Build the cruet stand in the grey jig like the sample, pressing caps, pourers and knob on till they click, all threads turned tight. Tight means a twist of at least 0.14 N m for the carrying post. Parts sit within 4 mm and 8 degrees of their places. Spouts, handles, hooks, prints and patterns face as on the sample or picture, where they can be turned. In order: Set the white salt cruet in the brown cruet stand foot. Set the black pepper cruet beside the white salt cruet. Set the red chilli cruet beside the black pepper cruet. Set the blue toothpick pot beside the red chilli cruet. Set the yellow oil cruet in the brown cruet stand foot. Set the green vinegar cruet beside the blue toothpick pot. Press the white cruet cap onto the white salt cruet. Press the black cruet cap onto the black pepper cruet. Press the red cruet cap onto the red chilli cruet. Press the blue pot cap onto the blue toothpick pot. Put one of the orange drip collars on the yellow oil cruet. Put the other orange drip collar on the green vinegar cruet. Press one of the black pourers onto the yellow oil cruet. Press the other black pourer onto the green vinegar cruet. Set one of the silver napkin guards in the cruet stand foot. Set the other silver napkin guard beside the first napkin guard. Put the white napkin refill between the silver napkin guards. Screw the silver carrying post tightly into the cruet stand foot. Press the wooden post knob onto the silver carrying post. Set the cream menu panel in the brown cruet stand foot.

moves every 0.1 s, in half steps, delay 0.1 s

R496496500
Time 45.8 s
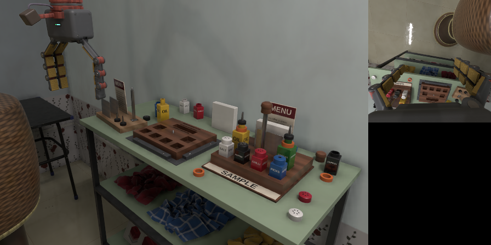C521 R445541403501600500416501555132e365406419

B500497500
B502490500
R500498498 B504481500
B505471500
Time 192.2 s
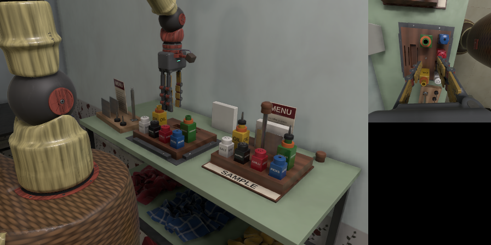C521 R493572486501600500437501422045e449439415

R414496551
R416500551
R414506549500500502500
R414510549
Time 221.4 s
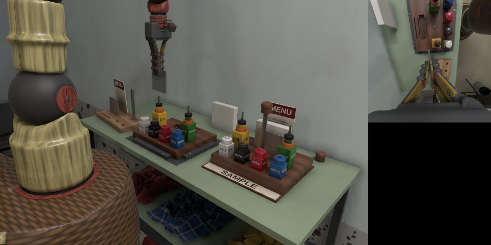C521 R482553518498600500426498433002e447441429

R566556432502498498500
R560562434500496496500
R552568438
R540568447500498498500
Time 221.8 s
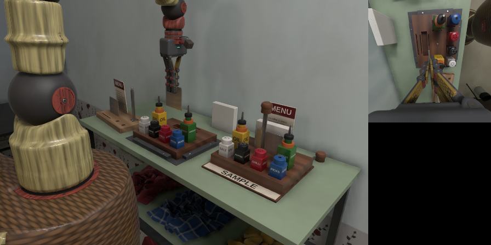C521 R496566504499600500428500431002e452442426

R529560459
R515544472
R506528486500498498500
R500512494
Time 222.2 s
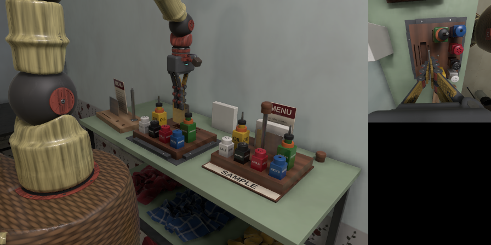C521 R502578496500600501428500431002e456444426

hold
hold
hold
hold
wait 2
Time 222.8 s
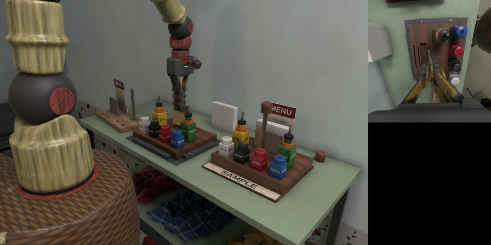C521 R502579496500600500429500430002e457445427

R498498498
hold
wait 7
R504504502
R506512506
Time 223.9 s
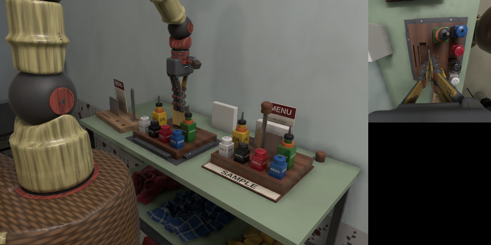C521 R501580496500600501429501430002e457445427

R506516504
R502512500
R500508498
R498508496
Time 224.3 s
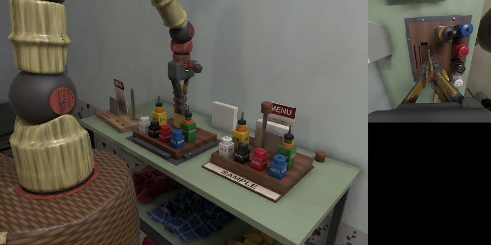C521 R502583498500600500428500430002e458447430

R498514494502500498500
R496516494504500496500
R496512494
R498508496
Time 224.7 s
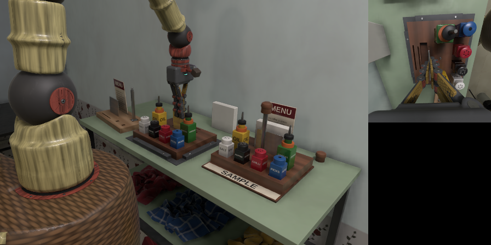C521 R502587497502600502428503430002e458447430

hold
hold
hold
R500498496500500500510
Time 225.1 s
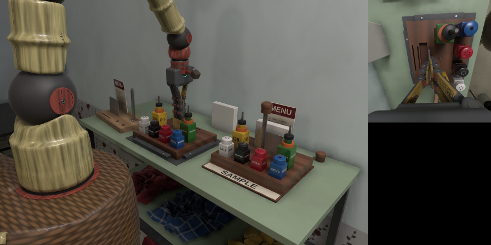C521 R502588497502600502428503430002e459448430

R500496496500500500509
hold
R500496498
hold
hold
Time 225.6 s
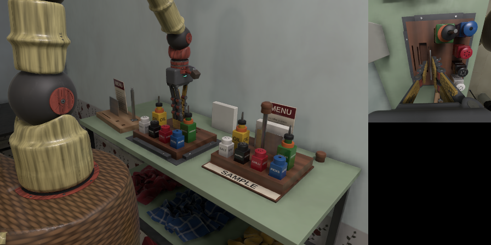C521 R502588497502600502428503430015e459448430

hold
hold
R500470496
R500442498
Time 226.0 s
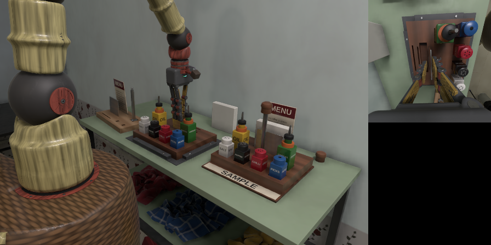C521 R502587497502600502428503430015e459448430

R492422500
R480422499500502500500
R460420505500504500500
R442424512500504500505
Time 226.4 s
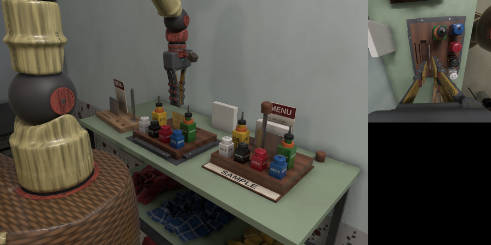C521 R497570498502600502427503431015e451441422

R425432519
R417444525500502502500
R413456531500504502500
R411464537
